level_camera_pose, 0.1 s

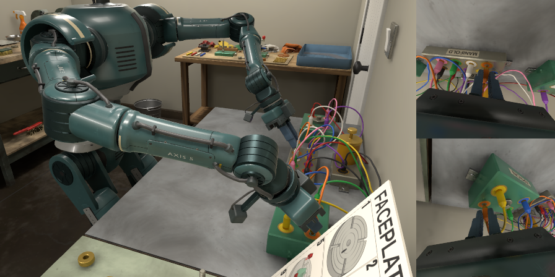R 189 400 468, 57 78 25, -40 0 92, 12. L 254 423 843, 52 79 -33, 54 -1 84, 12. Base. Camera 484, 0 44 90, 100 0 0
R547600367557578525460500592012 L563606461552579467554499584012 B500500500

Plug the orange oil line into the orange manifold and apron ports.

R547605367555580524460500592000 L563611461550580468554499584000
